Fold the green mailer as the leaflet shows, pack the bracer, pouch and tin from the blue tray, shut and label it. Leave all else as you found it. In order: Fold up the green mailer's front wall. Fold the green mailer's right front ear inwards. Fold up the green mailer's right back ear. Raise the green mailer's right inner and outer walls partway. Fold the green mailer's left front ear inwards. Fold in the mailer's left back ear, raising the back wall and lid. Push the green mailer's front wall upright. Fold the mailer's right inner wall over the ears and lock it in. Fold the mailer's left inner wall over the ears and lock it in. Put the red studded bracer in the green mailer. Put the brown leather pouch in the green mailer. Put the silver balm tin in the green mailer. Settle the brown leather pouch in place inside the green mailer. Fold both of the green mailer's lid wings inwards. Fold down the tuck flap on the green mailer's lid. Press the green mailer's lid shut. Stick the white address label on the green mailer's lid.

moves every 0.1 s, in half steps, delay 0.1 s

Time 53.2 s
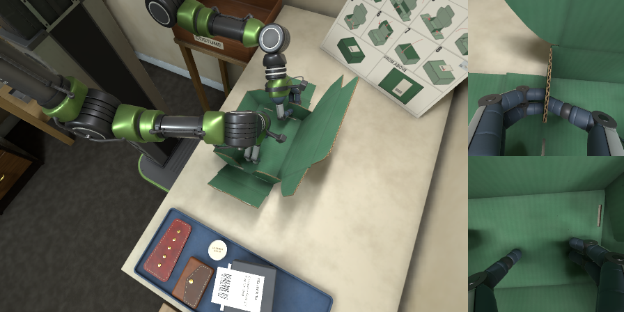C568 R511674327508600495458499409065t500457641i512540642m488538642e413615324 L539671355545587478455501411000t500506625i512492628m488492630e445618422

R467364523494512485500t500504500i500497499m500499500 L490514501497500494500
R443376546492516483500t500513496i500489496m500491498 L488516503496500496500
R420422568494516483500t500504499i500498500m500498499 L488518503496500496500
R406478582496516481500t500508496i500495498m500494497 L490518503496500496500
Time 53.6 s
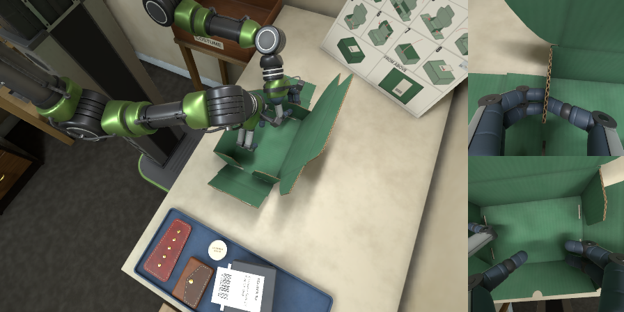C568 R507654330515598491452499412049t500467635i512533636m488533636e406616326 L539671355549584477455501411000t500506625i512492628m488492629e443618424

R402528582498512482500t500493500i500505499m500505500 L490520503496502496500
R410560573500510480500m500504500 L492522501
R419574558502508484500i500504499 L494522501
R427584546
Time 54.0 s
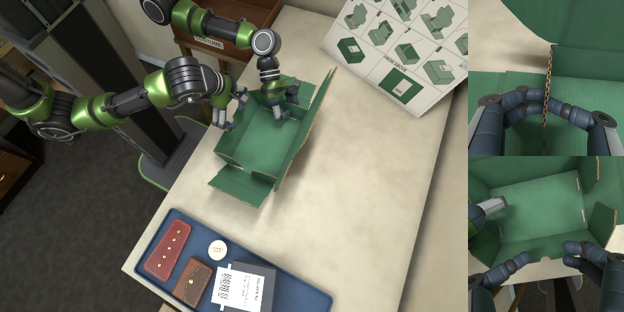C568 R492654343525596487445503416048t500467633i512533634m488532634e384617326 L538673356552582475455501411000t500506624i512491629m488491630e441618425

R451580529m500501500
R489568505 Lt500490495
R524544486 L498510500500500504500
R540516480
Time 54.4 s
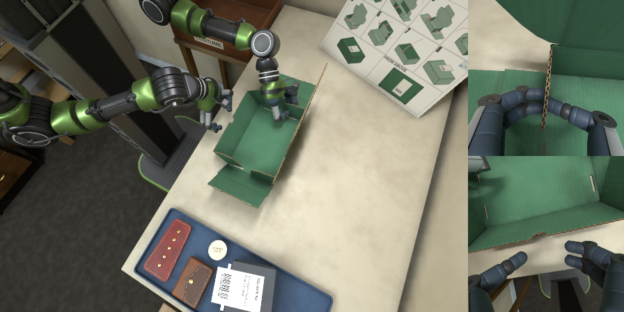C568 R483667349529595487444506417052t500465633i512534634m488534634e373616323 L538674356552582475455501411000t500506624i512491629m488491630e441618425

R543494479 L498512498504494498500
R540480480 L498512498513486487500
R539478478 L498510498513482475500
R543480479 L498510498503486470500i500510497m500512491
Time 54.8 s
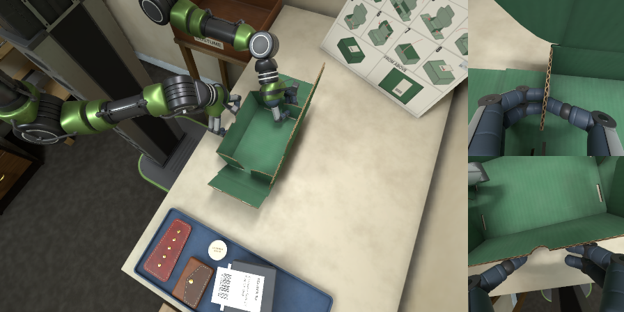C568 R490668346529595488444506417052t500465633i512534634m488534634e379617325 L538674356555581479458505410000t500505624i512491629m488491630e440618425

R538484480 L498510500492494467500
L498510500486498466500
L496512502484500466500
Rt500499500 L496512502482500466500t500492495i500511494
